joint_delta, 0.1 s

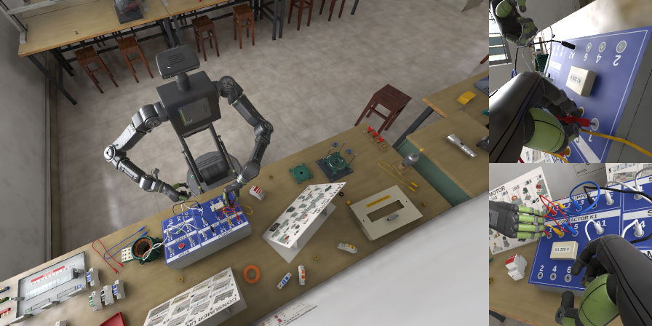R joints -9 60 -3 120 96 -34 27, 412 -201 938, 2 87 -50, 100 0 4, 12, tips 17 28 106, 18 66 108, 7 43 74, -10 40 66, -21 39 59. L joints 60 19 -57 77 87 -58 -103, 583 -39 928, 64 -36 -68, 57 82 10, 0, tips 15 -40 123, 22 -59 127, 3 -51 124, -13 -48 122, -28 -50 110. Torso joints 412. Base. Camera 993 -127 2018, -47 20 -86, 46 89 -4

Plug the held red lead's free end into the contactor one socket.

R501500499500500500500501t500500500i500500500m500500500r500500500l500500499 L500499500498499501498500t502482493i498517493m500503498r500501500l500501500 B500500500
